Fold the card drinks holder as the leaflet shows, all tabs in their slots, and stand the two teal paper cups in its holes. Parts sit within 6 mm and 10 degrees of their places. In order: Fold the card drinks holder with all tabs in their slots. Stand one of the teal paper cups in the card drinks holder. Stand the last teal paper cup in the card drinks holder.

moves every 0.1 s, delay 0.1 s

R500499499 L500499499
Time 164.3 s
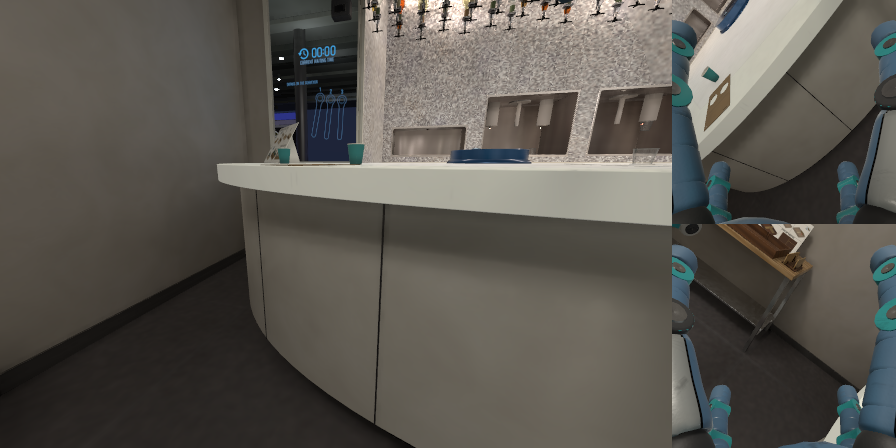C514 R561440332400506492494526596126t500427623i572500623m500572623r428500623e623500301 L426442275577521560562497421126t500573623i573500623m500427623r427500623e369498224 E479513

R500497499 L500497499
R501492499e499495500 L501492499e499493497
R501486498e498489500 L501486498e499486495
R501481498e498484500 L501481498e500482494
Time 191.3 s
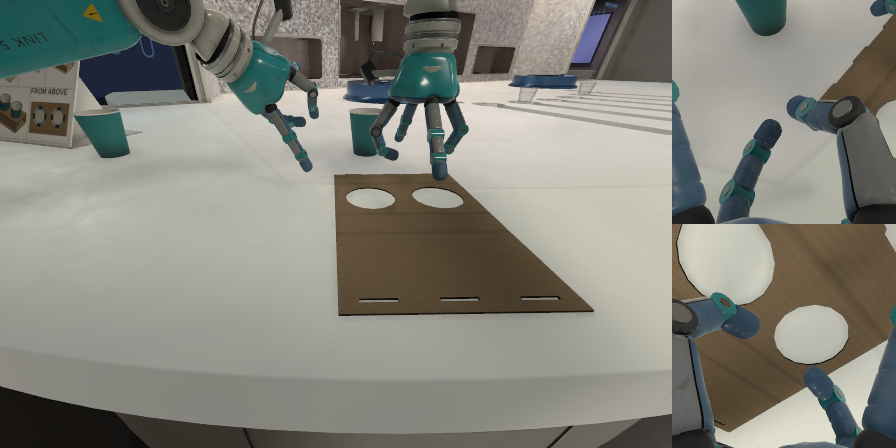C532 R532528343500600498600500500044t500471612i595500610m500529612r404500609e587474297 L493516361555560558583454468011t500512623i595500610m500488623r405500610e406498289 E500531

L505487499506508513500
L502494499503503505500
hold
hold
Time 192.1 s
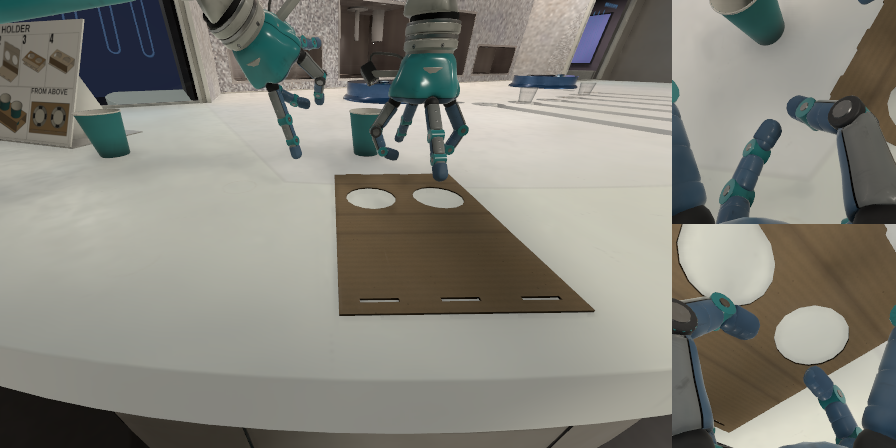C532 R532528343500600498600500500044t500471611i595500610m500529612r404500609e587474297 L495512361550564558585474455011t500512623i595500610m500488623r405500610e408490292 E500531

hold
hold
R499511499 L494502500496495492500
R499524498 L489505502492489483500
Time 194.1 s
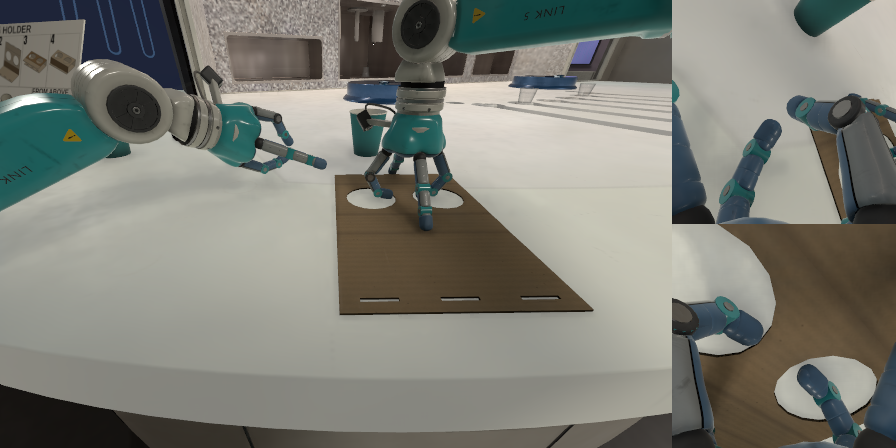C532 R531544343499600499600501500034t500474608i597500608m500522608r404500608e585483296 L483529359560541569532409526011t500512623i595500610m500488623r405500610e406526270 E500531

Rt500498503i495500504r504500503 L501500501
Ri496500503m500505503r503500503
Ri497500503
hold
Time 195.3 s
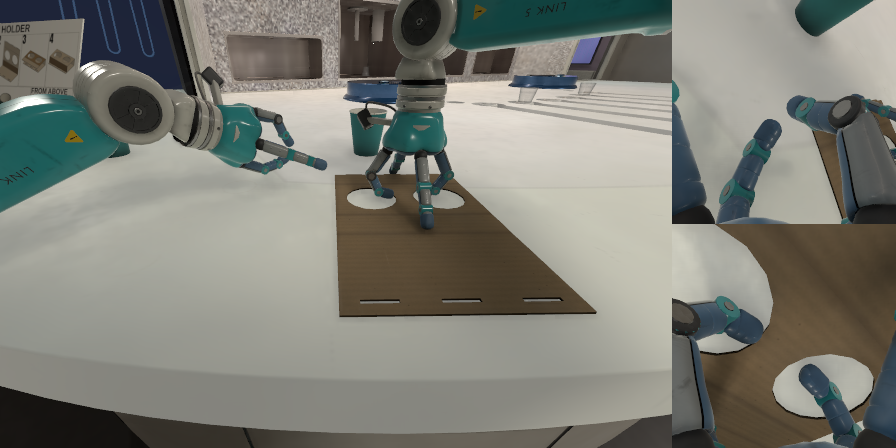C532 R531543343500600499600500500034t500475610i596500609m500522610r405500609e586482296 L483530359560541569532409526011t500512623i595500610m500488623r405500610e406526270 E500531

R501499499500500500500t500505499i495500504r506500505
R501497499t500505499i495500505m500496500
R501494499500500502500t500505498m500497500r505500504
R501492499501500504500t500505498i495500504m500497500r506500505
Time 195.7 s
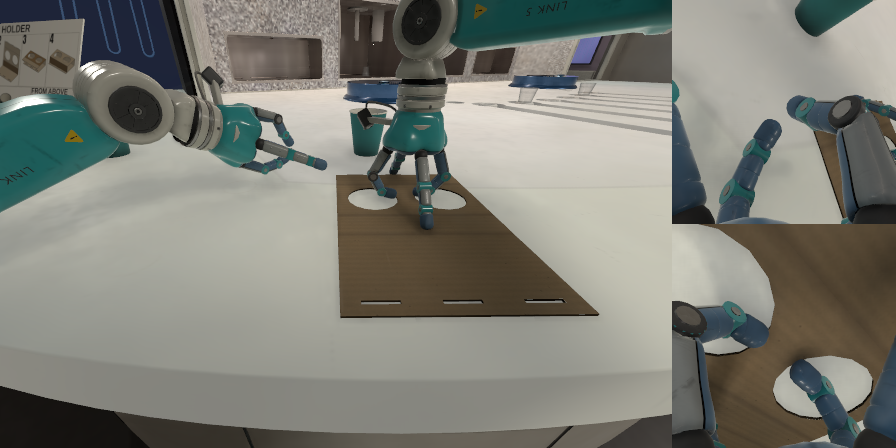C532 R532543343500600499600500500022t500479610i595500610m500515607r407500612e586482296 L483530359560541569532409526011t500512623i595500610m500488623r405500610e406526270 E500531

R501492499501500505500t500504499i492500506m500496499r506500504 L500503499
R501493498t500503500i494500504 L500506499
R500496499500500502500t500503500m500497500r503500502
Rt500499503i509500493m500503505r490500493
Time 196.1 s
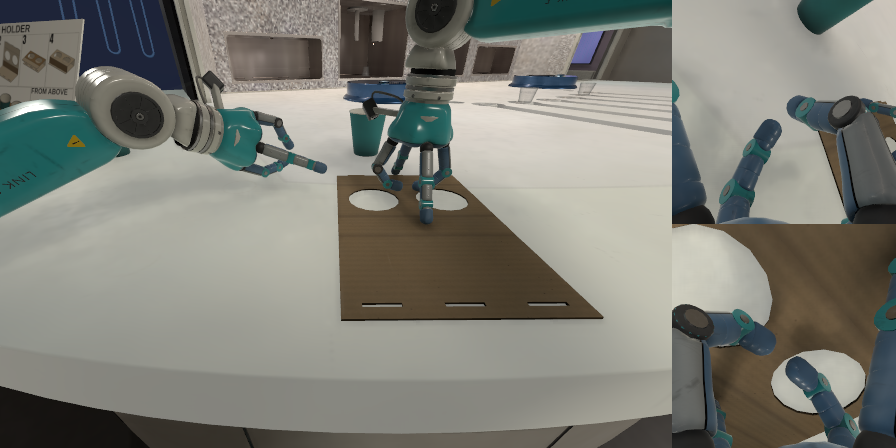C532 R532540343494600500600506500013t500484608i585500618m500511607r416500618e589482295 L483531359559541569532409526011t500512623i595500610m500488623r405500610e406526269 E500531

Rt500502503i514500489m500500505r486500489
Rt500503502m500499503
Rt500504501m500496501
Rt500505500m500495500
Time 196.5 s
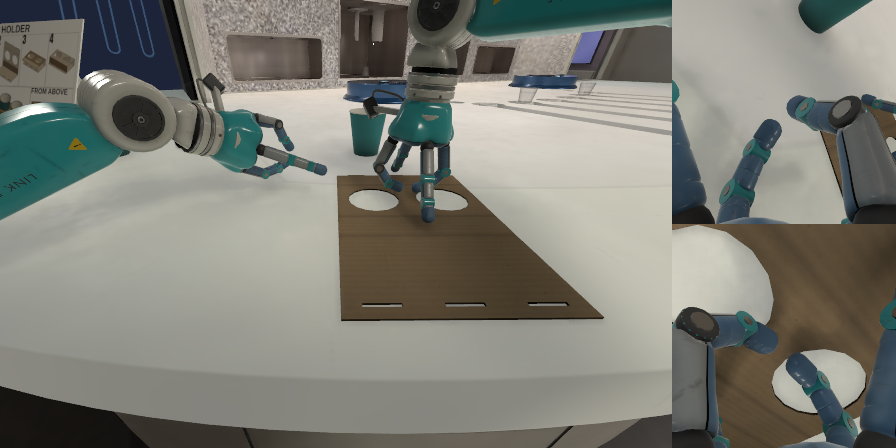C532 R532540343493600500600507500010t500487611i592500612m500511611r408500612e589482295 L483532359560541569532409526011t500512623i595500610m500488623r405500610e406526269 E500531

Rt500505500m500495500
Rt500505500m500495500
Rt500505500m500496500
R500499499500500499500t500505500 L503494500503504506500
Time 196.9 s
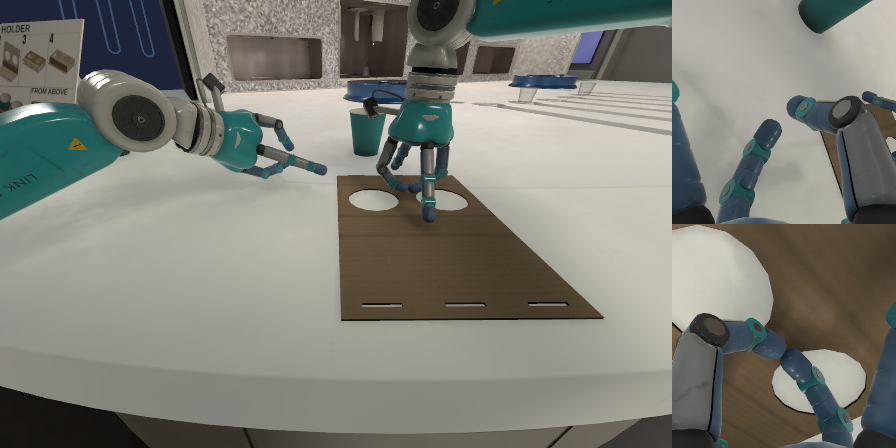C532 R532540343493600500600507500000t500492611i593500611m500506612r407500612e589482295 L483532359560541569532409526011t500512623i595500610m500488623r405500610e406526269 E500531

R500500499t500502498m500496497r497500497 L506487501507510514500
R500501499500500498500t500502498i501500499m500494496r499500499 L508483501510513519500
R500502499500500497500t500502498i499500501r501500500 L509483501510513520500
R500501499i498500501m500495497 L510482500510514520500
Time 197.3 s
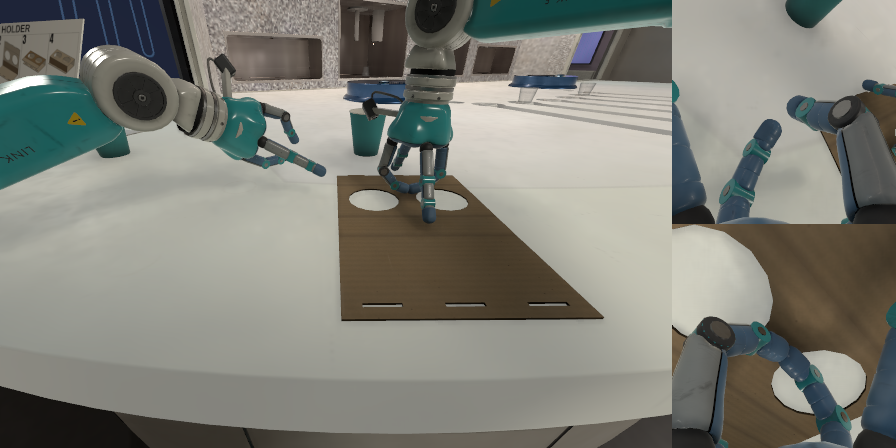C532 R532541343495600499600505500000t500494611i593500611m500504612r407500612e588482295 L485528360560545566550414513011t500512623i595500610m500488623r405500610e404519275 E500531

R500501499500501498500i499500501r501500500 L509482501509514520500
R500501500499501498500 L510482501509513520500
R500501500499500498500i497500502m500496497 L510482501510513520500
R500501499500500498500t500498499i498500502m500500498r500500501 L510483500510514520500
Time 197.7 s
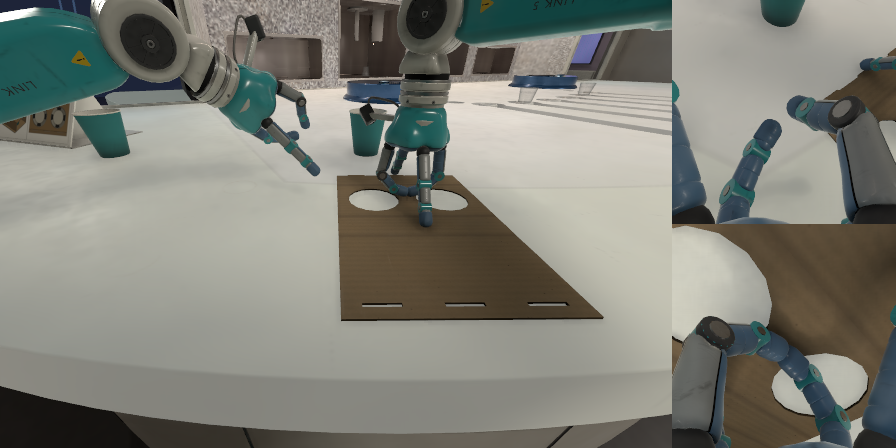C532 R532542343498600499600502500000t500494611i592500612m500504612r412500615e586482296 L490521360558554561574433489011t500512623i595500610m500488623r405500610e404507283 E500531

Rt500488500i499500500m500512500r495500496 L509482500510514520500
R500494498t500482501i502500498m500523500r493500494 L509482501510514519500
R500485499t500480501i502500498m500523501 L510483501509513519500
R500478500i505500496m500516500r495500496 L507487500506509514500
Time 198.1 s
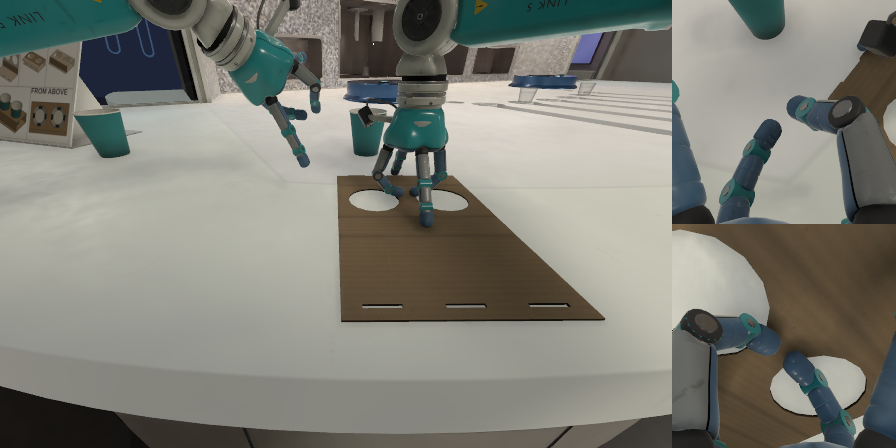C532 R532542343500600498600500500016t500484611i592500612m500513611r408500612e586481296 L494514361554561558584461463011t500512623i595500610m500488623r405500610e406494290 E500531

R500476499t500494500 L503494499503504506500
R500476498t500498499i502500498r499500499
R500475499m500501500
R500482499
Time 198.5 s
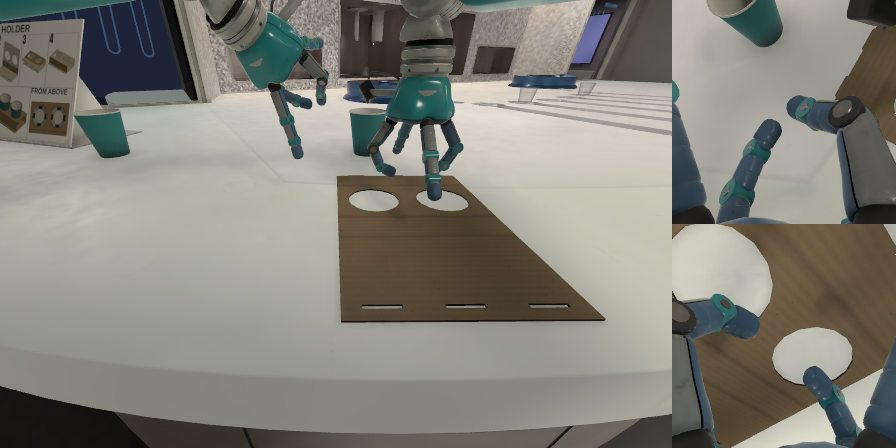C532 R532532343500600499600500500044t500471612i596500608m500528611r404500608e587476297 L495512361551564558585474454011t500512623i595500610m500488623r405500610e409489292 E500531

R500492499
hold
L500498499
hold
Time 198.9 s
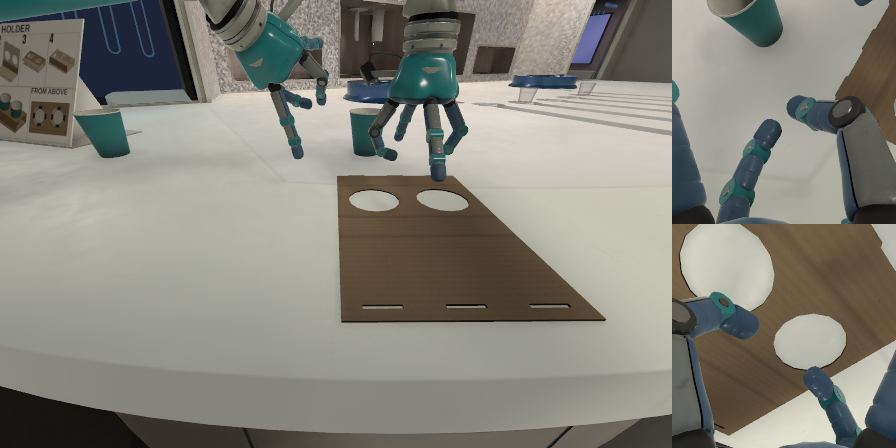C532 R532528343500600498600500500044t500471611i596500608m500529611r404500608e587474297 L495512361551564558585474454011t500512623i595500610m500488623r405500610e409489292 E500531

R500498499
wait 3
L500498498
hold
hold
R501512497 L495502500496494492500
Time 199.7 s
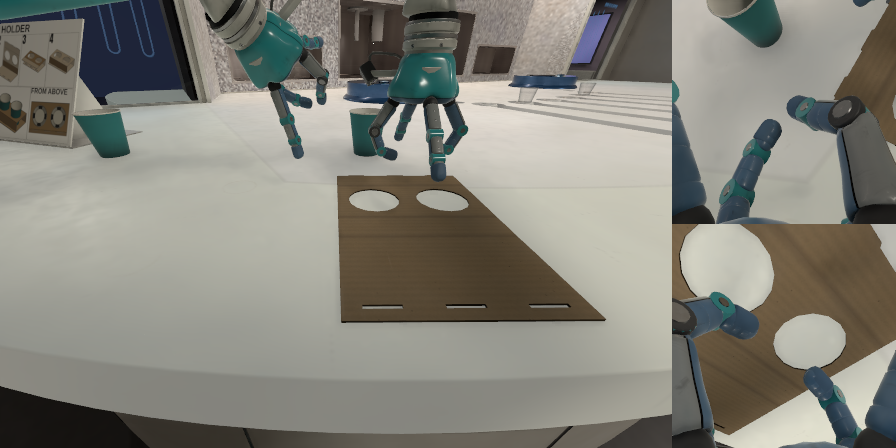C532 R532528343500600498600500500044t500471611i596500608m500529611r404500608e587474297 L496512361551564558585474454011t500512623i595500610m500488623r405500610e408489292 E500531

R501524495 L489505502491489483500
R501527495 L487508502490487480500
R501524496 L488509500490487480500
R501519496 L489511498490487480500
